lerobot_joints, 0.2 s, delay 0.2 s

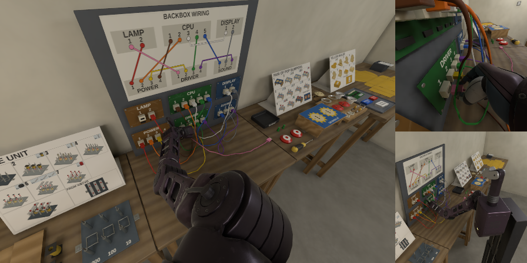R joints 39 14 68 53 -71 -39 112, 431 -644 970, 53 -49 -69, -70 -71 -4, 4, tips 7 30 103, 12 55 106, 6 38 53, -9 36 47, -18 35 42. Torso joints 851. Base. Head -65 43. Camera 82 -77 1578, 31 -66 -68, -90 -43 0
{"j1.pos": 39.4, "j2.pos": 14.5, "j3.pos": 68.2, "j4.pos": 52.9, "j5.pos": -70.8, "j6.pos": -38.6, "j7.pos": 111.8, "grip.pos": 5, "thumb_x.pos": 7.4, "thumb_y.pos": 29.8, "thumb_z.pos": 103.0, "index_x.pos": 12.4, "index_y.pos": 55.0, "index_z.pos": 106.0, "middle_x.pos": 5.5, "middle_y.pos": 37.8, "middle_z.pos": 52.9, "ring_x.pos": -8.6, "ring_y.pos": 36.1, "ring_z.pos": 47.1, "little_x.pos": -18.2, "little_y.pos": 34.8, "little_z.pos": 42.4, "t1.pos": 851.4, "forward.pos": 0.0, "left.pos": 0.0, "turn_left.pos": 0.0, "pan.pos": -64.8, "tilt.pos": 43.1}

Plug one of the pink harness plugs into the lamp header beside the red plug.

{"j1.pos": 42.8, "j2.pos": 17.0, "j3.pos": 67.5, "j4.pos": 48.5, "j5.pos": -72.1, "j6.pos": -43.9, "j7.pos": 108.2, "grip.pos": 0, "thumb_x.pos": 16.4, "thumb_y.pos": 59.1, "thumb_z.pos": 88.5, "index_x.pos": 19.7, "index_y.pos": 20.4, "index_z.pos": 88.4, "middle_x.pos": 5.5, "middle_y.pos": 37.8, "middle_z.pos": 53.0, "ring_x.pos": -8.8, "ring_y.pos": 36.3, "ring_z.pos": 47.0, "little_x.pos": -17.9, "little_y.pos": 34.8, "little_z.pos": 42.4, "t1.pos": 851.3, "forward.pos": -0.1, "left.pos": -0.1, "turn_left.pos": 0.0, "pan.pos": -64.8, "tilt.pos": 43.1}
